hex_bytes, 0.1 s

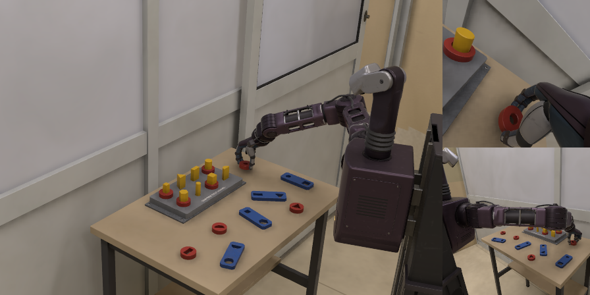R 132 1026 1953, 1 100 0, -63 1 78, 39, tips 12 13 105, 20 64 105, 5 65 105, -8 34 54, -18 33 49. Base. Camera 1051, 2 44 90, 100 -5 0

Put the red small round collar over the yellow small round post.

8E67C372A7FA800743B6680080D7FF7FD7F27FD8007F07FE8008008007FF80D7F6800800800
